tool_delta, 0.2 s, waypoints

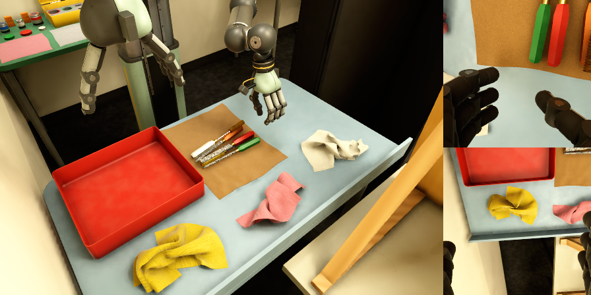R -149 276 419, 0 100 0, 80 0 60, 126, tips 0 -75 145, 23 74 147, 0 74 147, -23 74 147. L 128 594 743, 11 98 -15, -59 19 78, 38, tips 0 28 145, 23 -27 147, 0 -27 147, -23 -27 147. Base. Camera 714, -1 70 71, 100 2 0

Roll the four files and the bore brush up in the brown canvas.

R500500500 L481493500499499500502t500501500i500499500m500499500r500499500 B500500500
